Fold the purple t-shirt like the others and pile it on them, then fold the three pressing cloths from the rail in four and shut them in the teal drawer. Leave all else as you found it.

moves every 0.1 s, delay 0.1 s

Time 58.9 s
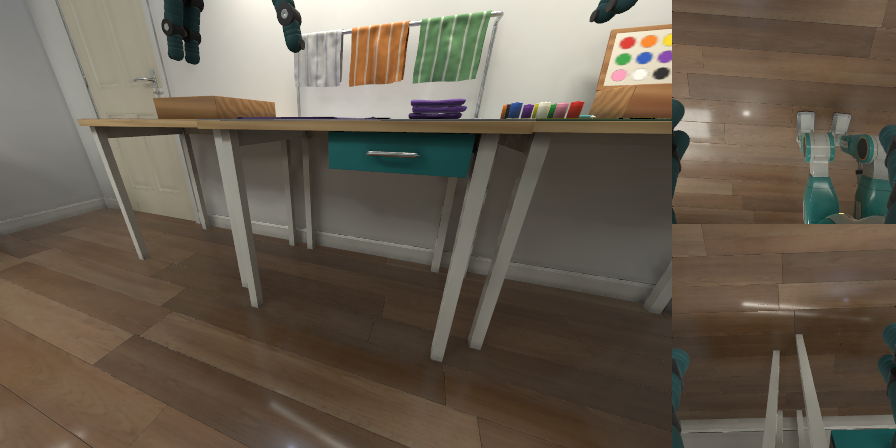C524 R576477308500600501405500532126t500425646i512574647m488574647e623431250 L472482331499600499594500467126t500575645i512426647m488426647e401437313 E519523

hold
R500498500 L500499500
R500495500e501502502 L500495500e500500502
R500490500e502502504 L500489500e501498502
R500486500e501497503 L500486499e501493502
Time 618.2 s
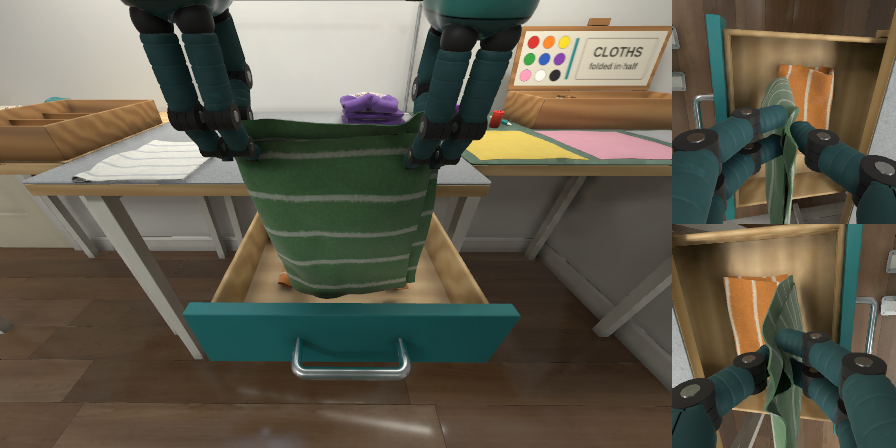C535 R521519304500598521499521402000t500491646i512503647m488503648e595460291 L478517304500598521501479598000t500511645i512494646m488495647e404462291 E500535

hold
hold
hold
hold
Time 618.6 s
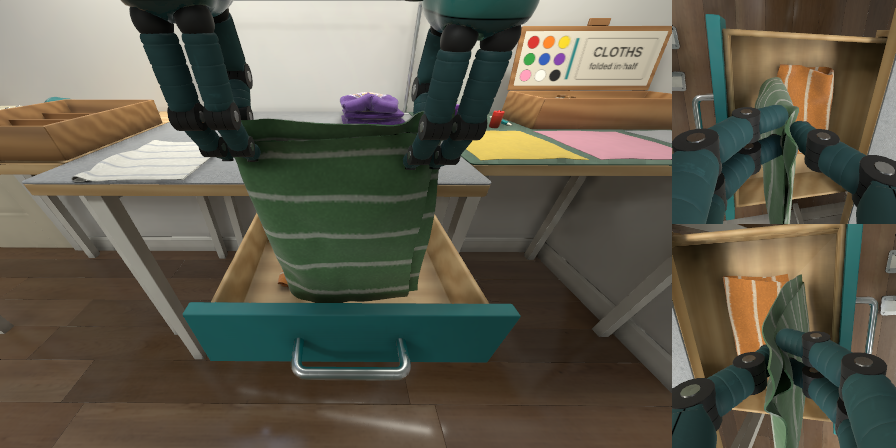C535 R521519304500598521499521402000t500491646i512503647m488503648e595460291 L478517304500598521501479598000t500511645i512494646m488495647e404462291 E500535

hold
hold
hold
hold
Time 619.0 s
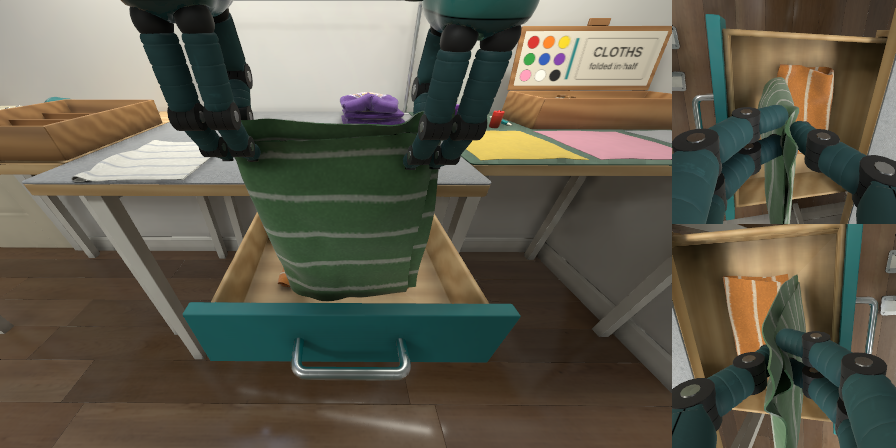C535 R521519304500598521499521402000t500491646i512503647m488503648e595460291 L478517304500598521501479598000t500511645i512494646m488495647e404462291 E500535

hold
R500504501 L500505501
R500509501 L500510501
R500513501 L499513501
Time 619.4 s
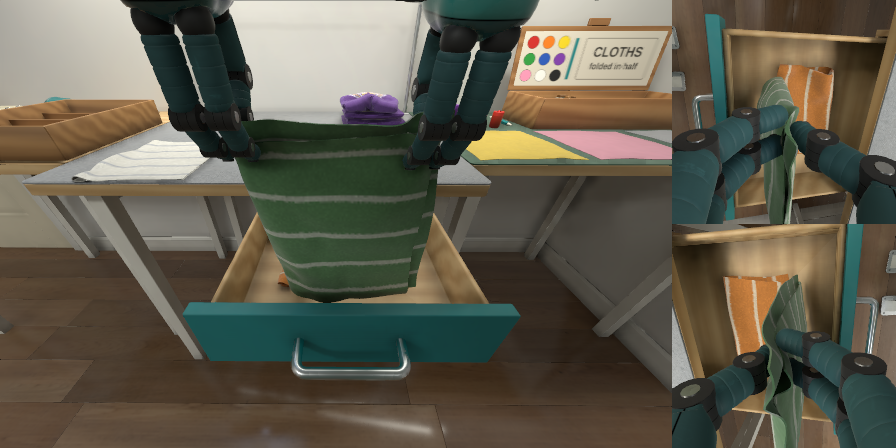C535 R520520304500598520499520402000t500491646i512503647m488503648e595461291 L478519304500598521501479598000t500511645i512494646m488495647e404463291 E500535

R501513502 L499513502
R501511504501500500500 L500511504
R500509507502500500500 L500508507501500500500
R500507512502500500500 L500507513503500500500
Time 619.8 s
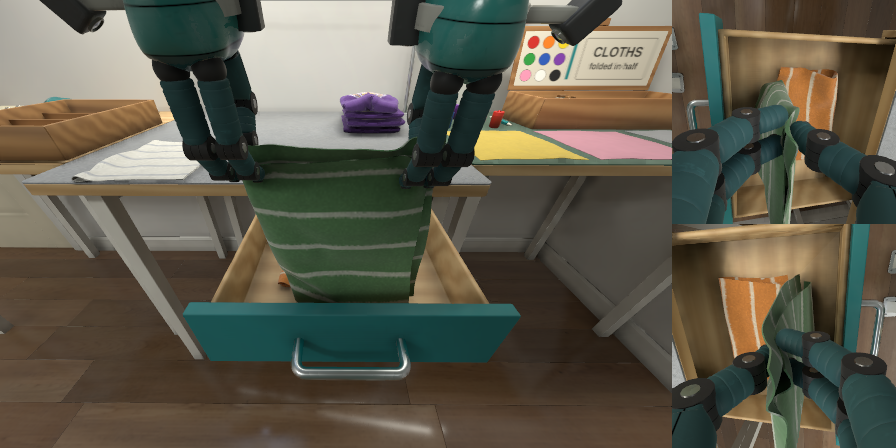C535 R521525305500598521499521402000t500491646i512503647m488503648e595464291 L478524305500598521501479598000t500511645i512494646m488495647e404466291 E500535

R500506517502500500500 L499506517503500500500
R500506518503501500500 L499506518503500500500
R500507518504500500500 L499506518503500500500
R500507518503500500500 L500507519503500500500e502500501
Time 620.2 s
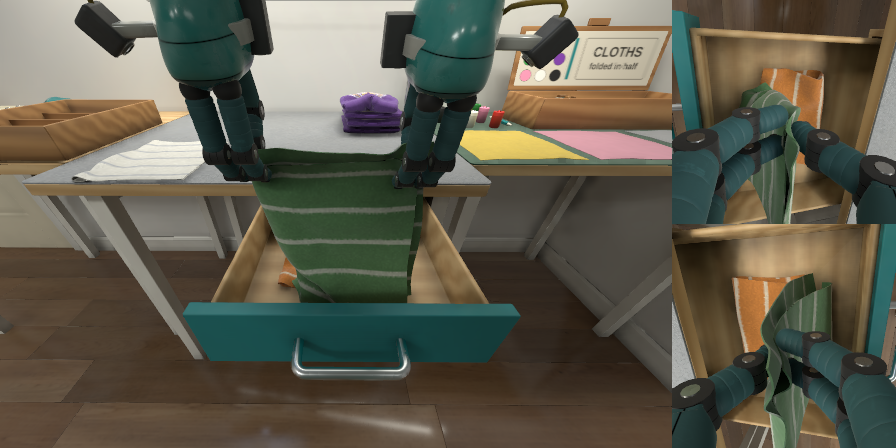C535 R520528312500597525499525403000t500491646i512503647m488503648e595466291 L478527312500597525501475597000t500511645i512494646m488495647e404468291 E500535

R500507519503500500500 L500507519503500500500
R500507520504500500500 L499506520504500500500
R500506519504500500500 L499506519504500500500
R500505519504500500500 L500505519504500500500
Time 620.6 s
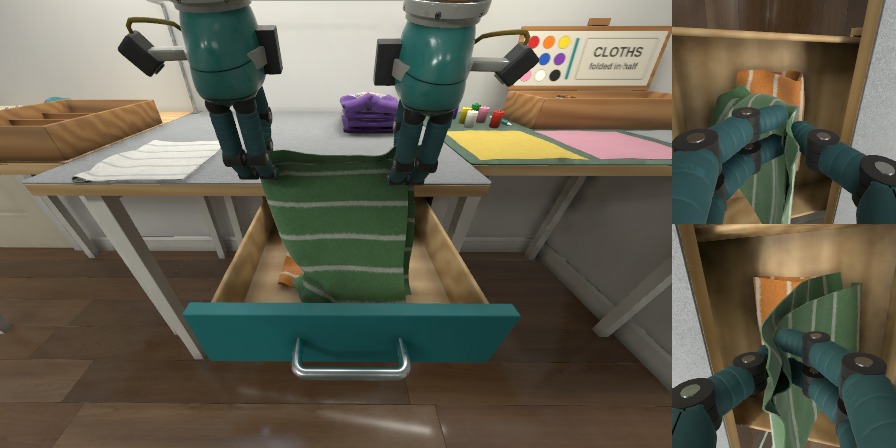C535 R520531321500595530499530405000t500491646i512503647m488503648e594467292 L478530321500595530501470595000t500511645i512494646m488495647e405468291 E500535

R501505519504500500500 L500504519504500500500
R500504518503500500500 L499504518504499500500
R500504516503500500500 L499504517503500500500
R500504516503500500500 L499504516503500500500
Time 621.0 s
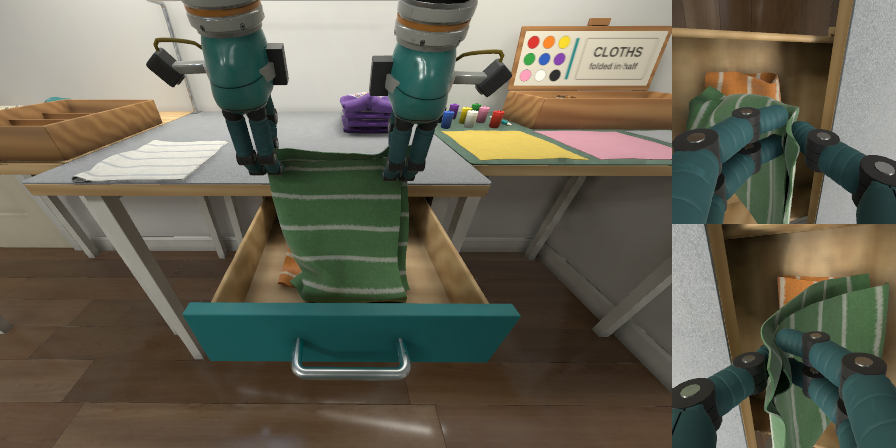C535 R520533329501594534499534406000t500491646i512503647m488503648e592469292 L478532329500594535501465594000t500511645i512494646m488495647e406470292 E500535

R500504515503500500500 L499504515503500500500
R500503513503500500500 L500504513503500500500
R500503512503500500500 L500503512503500500500
R500503511 L499503511
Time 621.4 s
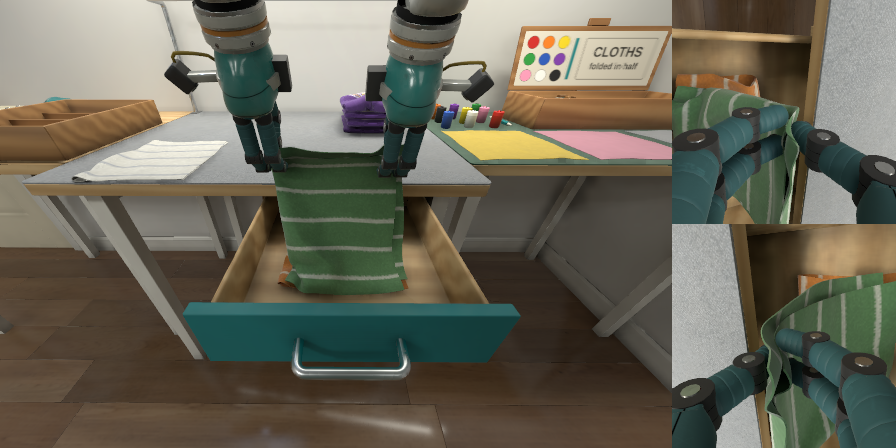C535 R520534335501592538499538408000t500491646i512503647m488503648e591470293 L478533335500592539501461592000t500511645i512494646m488495647e407471292 E500535

R500503510502500500500 L499503510502500500500
R500502506 L500502506
R501501502 L500500502
hold
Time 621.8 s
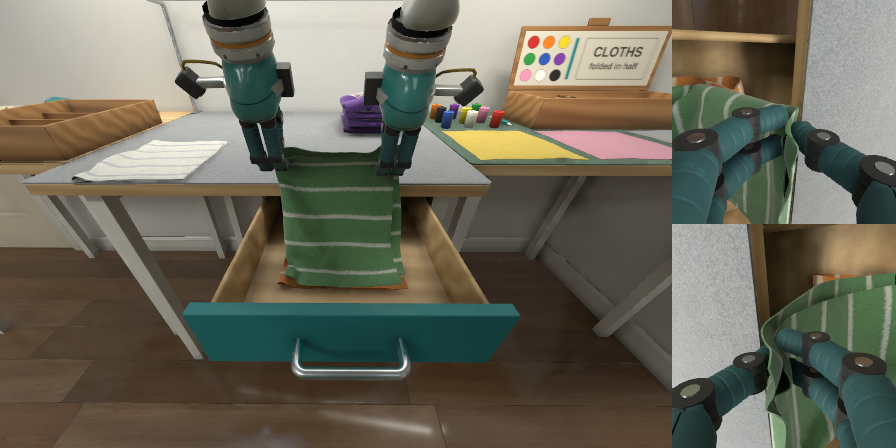C535 R520535339501592540500540408000t500491646i512503647m488503648e591470293 L478534339500591540501460591000t500511645i512494646m488495647e407472292 E500535

hold
hold
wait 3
R500505502 L499505502
R500510505501500500500 L499511505501500500500
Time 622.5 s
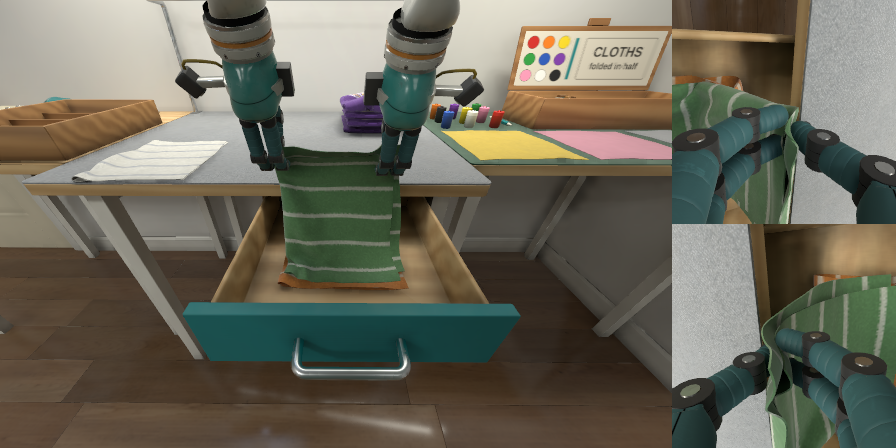C535 R520536339501591540499540409000t500491646i512503647m488503648e590471293 L478535339500591541501459591000t500511645i512494646m488495647e407472292 E500535

R500514507 L500516507
R500516507502500501500 L500516507501500500500
R500518505 L500518505502500500500e503507500
R500518502501500500500 L500519503
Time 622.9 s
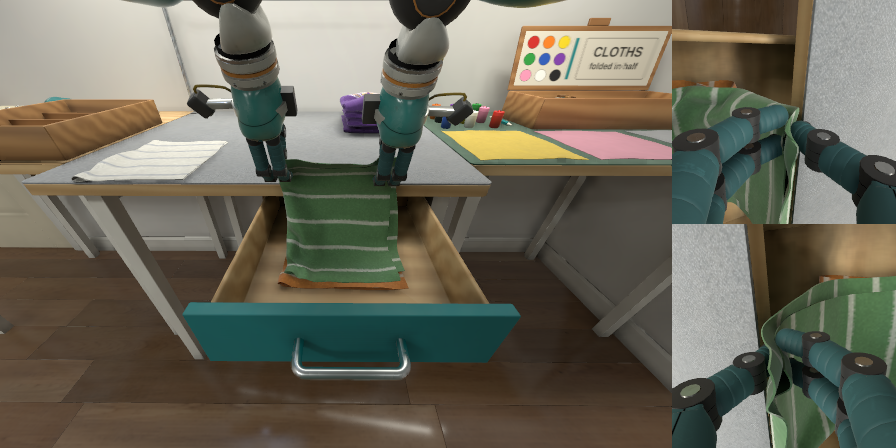C535 R520543342500591542499542409000t500491646i512503647m488503648e590475293 L478542342500591542501458591000t500511645i512494646m488495647e409476292 E500535

R500516502502500500500 L500517502
R500513501 L499514501501500500500
R500507500 L499508500
hold
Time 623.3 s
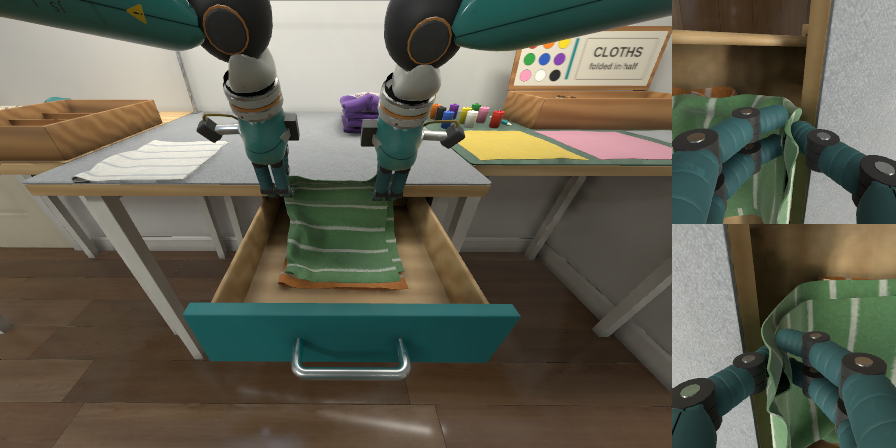C535 R520549342500590543499543410000t500491646i512503647m488503648e589478292 L478548342500590543501457590000t500511645i512494646m488495647e409479292 E500535

hold
L500500500
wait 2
R501502498 L500502497501500500500
R501505495501500500500 L500504494
R500506492 L499506491501499500500
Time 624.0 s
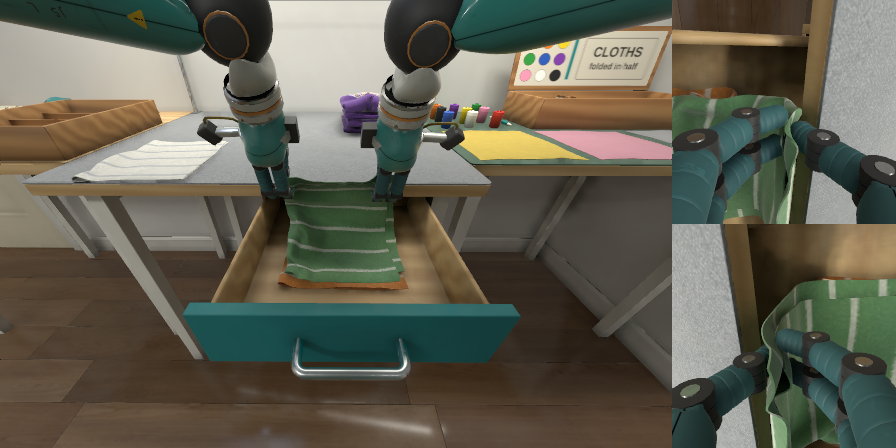C535 R520549342500590544499544410000t500491646i512503647m488503648e589479292 L478548341501590544501456590000t500511645i512494646m488495647e409480292 E500535

R500506492501500500500 L499506491501499500500
R501507492502501500500 L500507490501500500500
R501508491 L500508489502500500500
R500508490502500500500 L500509489502500500500
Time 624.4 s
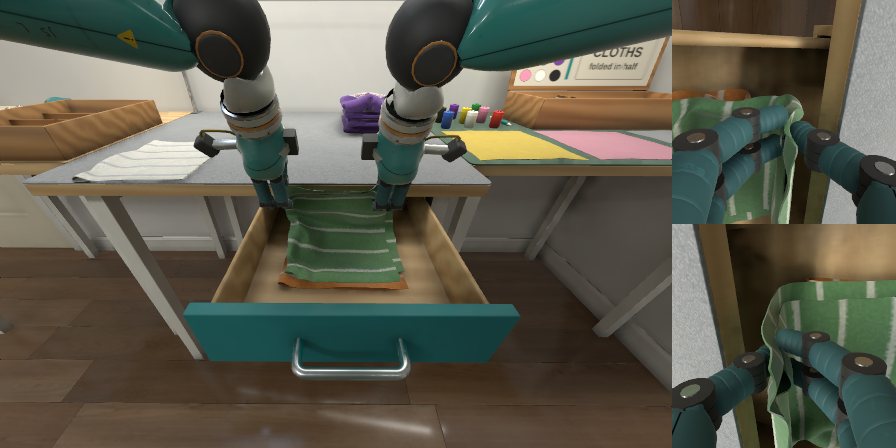C535 R520552338500589546499546411000t500491646i512503647m488503648e590481291 L478551337500589546501454589000t500511645i512494646m488495647e408482291 E500535

R500509490e501503499 L500510488502500500500
R500512490502500500500 L500511488502500500500
R500512490503500500500 L500512489502500500500
R500513489502500500500 L500513489502500500500
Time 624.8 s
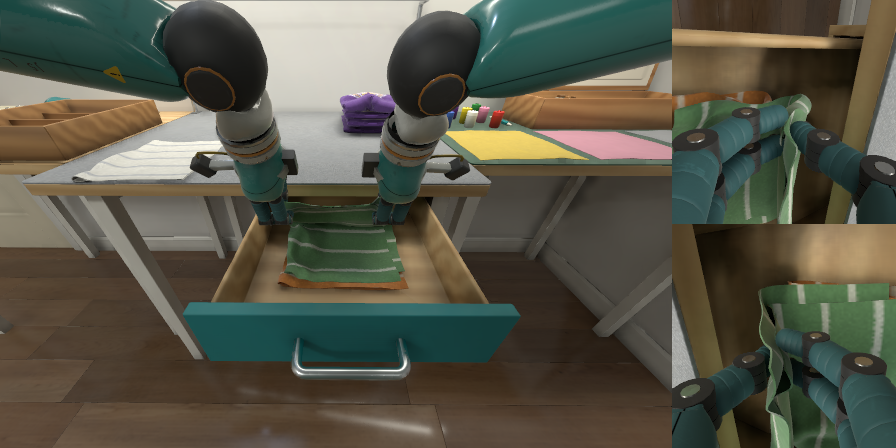C535 R520556334500587548499548413000t500491646i512503647m488503648e590484291 L478555332500587549501451587000t500511645i512494646m488495647e407486289 E500535

R501512490502500500500 L500512488502500500500
R501512491502500500500 L500512489502500500500e500507497
R500512492502500500500 L500512490503500500500e500507498
R500511493503500500500 L500512491503500500500
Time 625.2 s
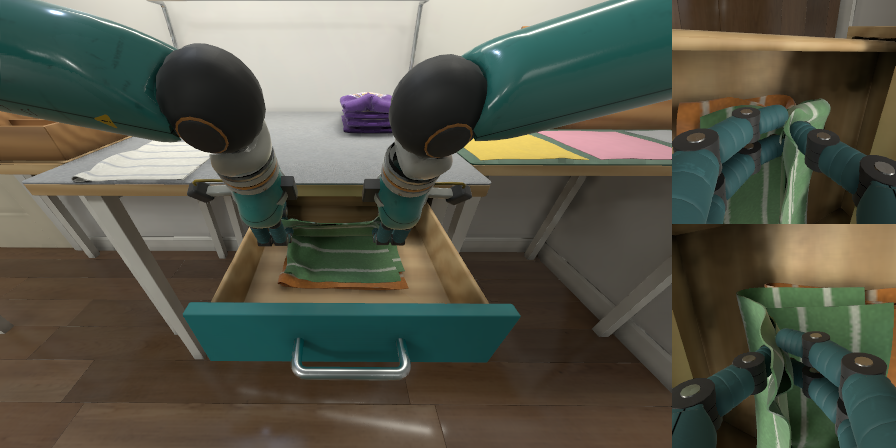C535 R520562330500586551499551414000t500491646i512503647m488503648e590488289 L478561328500586551501449586000t500511645i512494646m488495647e407490288 E500535

R501512493 L500512491502500500500
R500509495502500500500 L500510493502500500500
R500509495502500500500 L499509494502500500500
R500509495502500500500 L499509494
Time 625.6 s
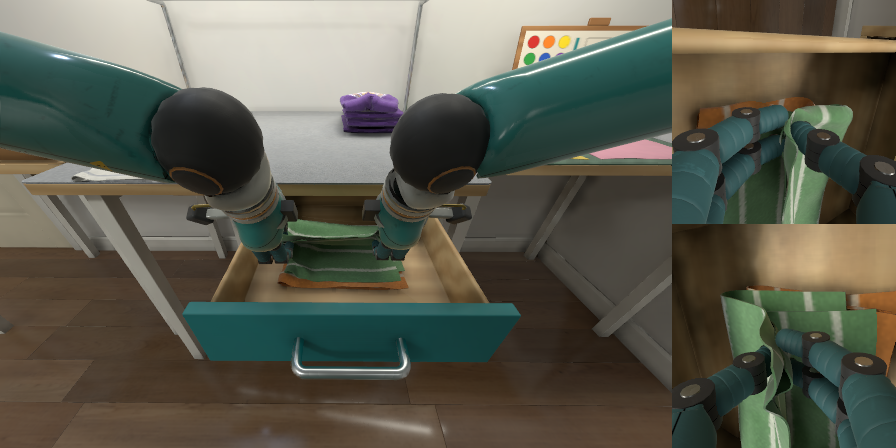C535 R520566327500584554499554416000t500491646i512503647m488503648e590491288 L478565324501584554501446584000t500511645i512494646m488495647e407493286 E500535

R500508495502500500500 L500508494501500500500
hold
L500501499501500500500
hold
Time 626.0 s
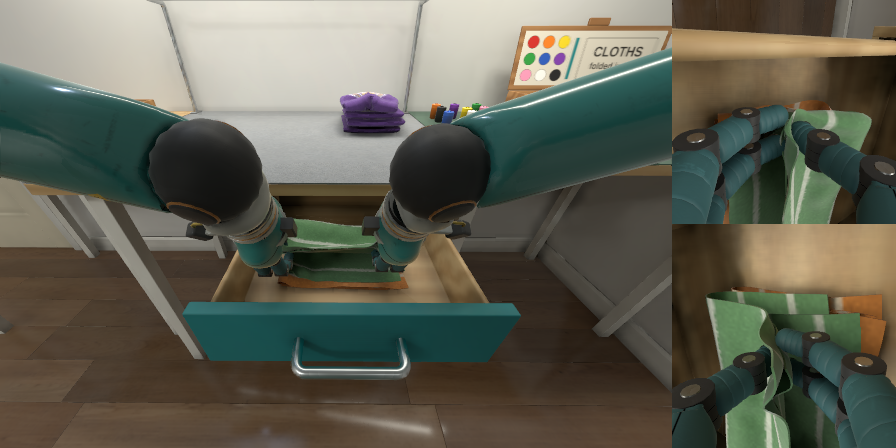C535 R520568326500583556499556417000t500491646i512503647m488503648e590493287 L478568322501583556501444583000t500511645i512494646m488495647e407495286 E500535

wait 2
Rt500518491m500485492 Lm500512494
R501499499t500510494i500495496m500494495 L500499499t500492496i500504497m500504496
Rt500493498i500512499m500512499 Lt500506499i500489500m500489499
R500499499t500482500i500523500m500518499 L499498499t500516501i500479501m500479500
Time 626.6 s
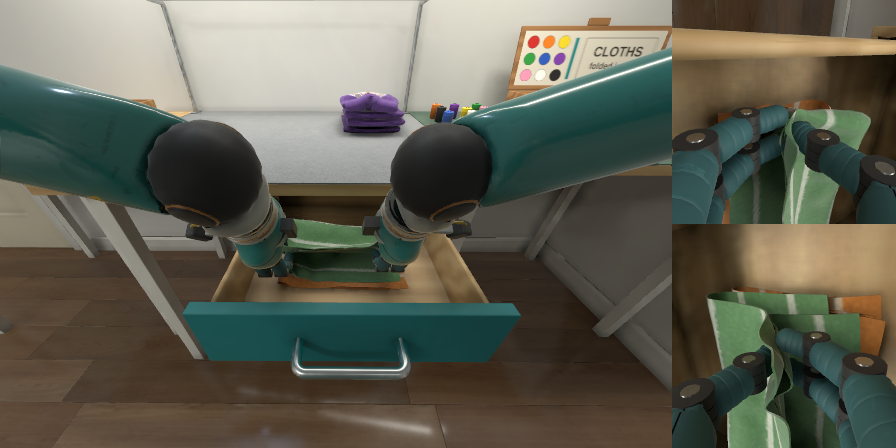C535 R520568325500583556499556417000t500490645i512505646m488505647e590493287 L478567322501583556501444583001t500511644i512493646m488493646e407495286 E500535

R500498499499500500500t500479501i500525500m500523500 L499498499499500500500t500519501i500477500m500478500
R499498499t500484501i500518500m500519500 L501498499t500514501i500484500
R499498499t500493500i500508500m500511500 L501498499t500506500i500493500m500493500
R500498498t500499500m500504500 L501498498
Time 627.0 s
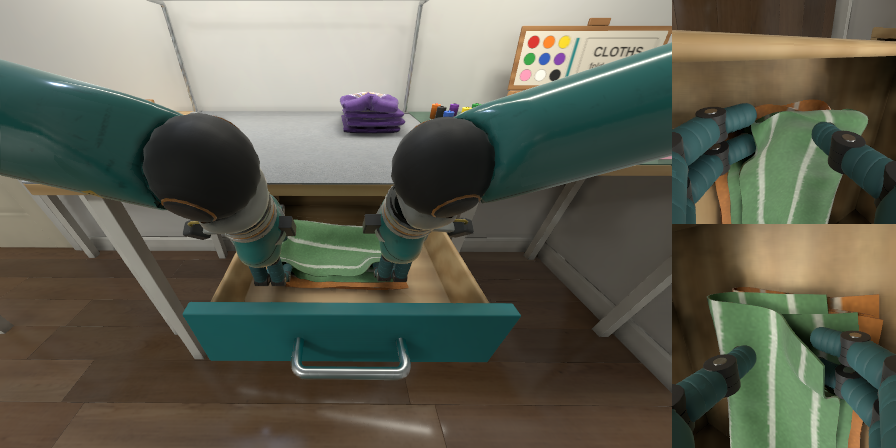C535 R520567325500583555499555417040t500471646i512528647m488527647e590493288 L478567321501583555501445583040t500529645i512472646m488472646e407495286 E500535

R500498498 L500498499
R500498498 L500498499
R500498499499500500500 L500498499499500500500
R500498499 L500498499
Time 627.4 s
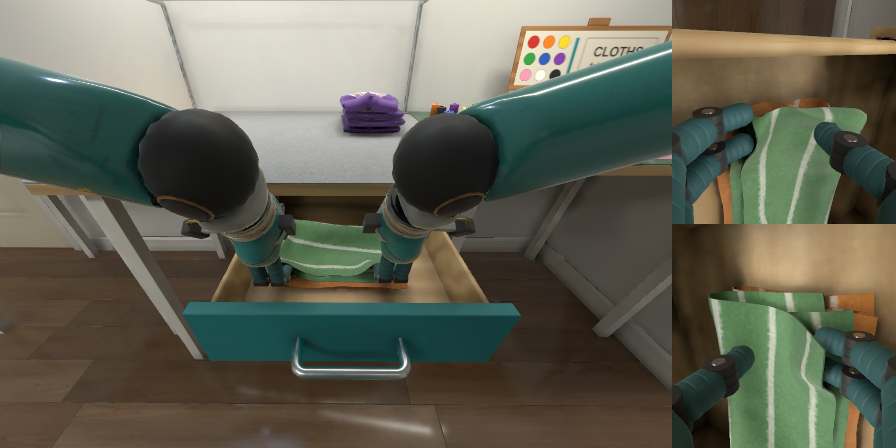C535 R520566324500584555499555416040t500471646i512528647m488528647e591492288 L478566321501584555501445584040t500529645i512472647m488471646e407494286 E500535

L500498499
R500499499
hold
hold
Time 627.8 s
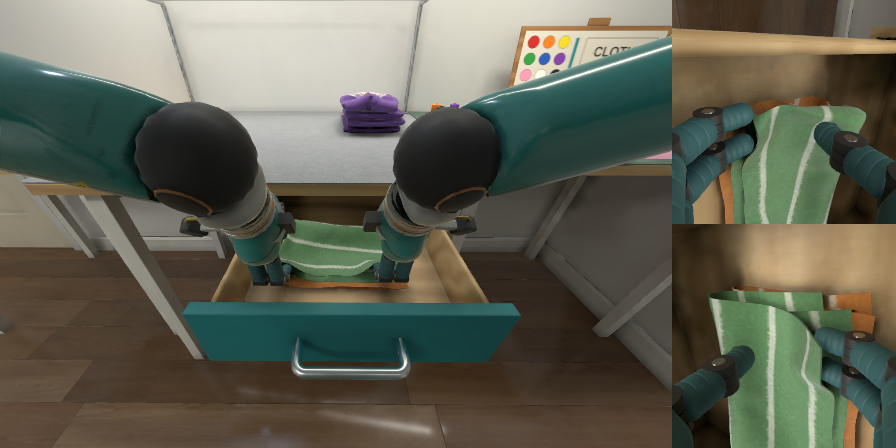C535 R520566324500584554499554416040t500471646i512528647m488528647e591492288 L478565321501584555501445584040t500529645i512472647m488471646e406494286 E500535

hold
R500497495497500500500 L500497495497500500500
R500493491494500500500 L500493490494500500500
R500489489493500500500 L500488489493500500500
R500485490492500500500 L500485490493500500500
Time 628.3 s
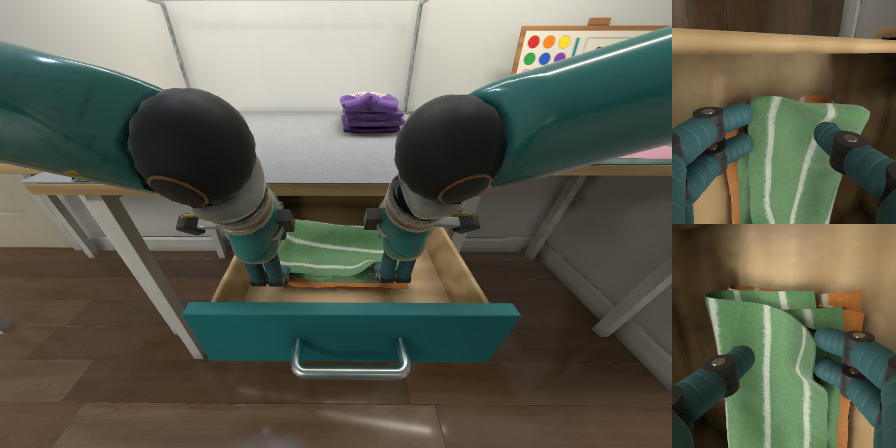C535 R520564321500587550499550413040t500471646i512528647m488528647e592489288 L478563318501587550501450587040t500529645i512472647m488471646e406492286 E500535

R500478492493500500500 L500478493493500500500e499482506
R500471495494500500500 L500473495494500501500e499478507
R500468501 L500469502
R500467505 L500469508
